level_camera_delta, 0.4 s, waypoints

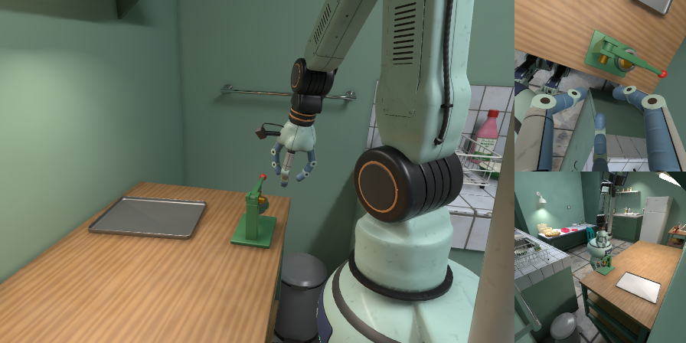R 88 295 752, -12 98 19, 32 -14 94, 45, tips 0 -31 147, 26 15 147, -27 15 146. Base. Camera 1324, 1 36 93, 100 -4 0

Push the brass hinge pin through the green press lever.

done
